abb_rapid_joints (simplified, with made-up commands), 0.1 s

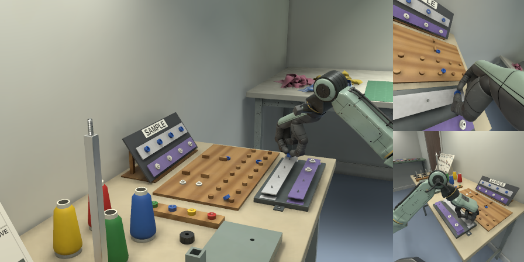R joints 14 8 120 -15 -93 20, 562 -155 841, 0 0 -100, 77 -63 0, 4, tips 22 38 129, 24 68 132, 8 53 81, -13 50 72. Torso joints 575. Camera 345 1061 1272, 38 -88 -28, -92 -39 -1
MoveAbsJ [13.7,7.7,120.1,-15.2,-93.3,20.0], v10, fine, tool0;
g_MoveTo 3.5;
Set_thumb [22.5,37.8,129.4];
Set_index [24.3,67.8,131.6];
Set_middle [7.7,53.1,80.8];
Set_ring [-13.2,49.6,71.9];
Set_torso [574.8];

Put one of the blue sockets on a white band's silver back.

MoveAbsJ [13.7,7.7,120.0,-15.1,-93.3,20.0], v10, fine, tool0;
g_MoveTo 0.4;
Set_thumb [22.5,41.9,128.2];
Set_index [25.5,63.6,129.2];
Set_middle [7.7,53.2,81.4];
Set_ring [-13.2,49.6,72.5];
